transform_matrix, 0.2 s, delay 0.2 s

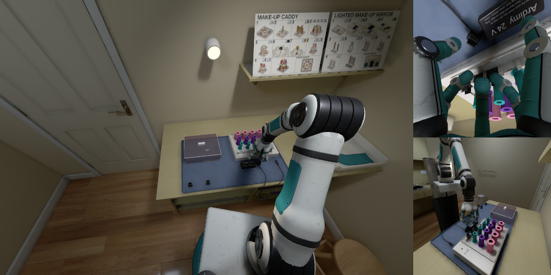R 594 -71 108, 15 -8 -98, 93 35 12, 53, tips 0 -61 147, 86 -28 147, 13 17 146, 12 -17 99, -18 -12 144. Base. Camera 19 199 868, 64 10 -76, 16 -99 0
matrix: -0.339 0.928 0.154 0.594 0.932 0.353 -0.082 -0.071 -0.131 0.116 -0.985 0.108; gripper: 0.053; thumb: 0.000 -0.061 0.147; index: 0.086 -0.028 0.147; middle: 0.013 0.017 0.146; ring: 0.012 -0.017 0.099; little: -0.018 -0.012 0.144
base: 0.000 0.000 0.000

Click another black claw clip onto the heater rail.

matrix: 0.071 0.985 0.155 0.571 0.986 -0.045 -0.163 -0.076 -0.154 0.165 -0.974 0.100; gripper: 0.052; thumb: 0.000 -0.061 0.146; index: 0.085 -0.028 0.146; middle: 0.012 0.017 0.146; little: -0.017 -0.012 0.143
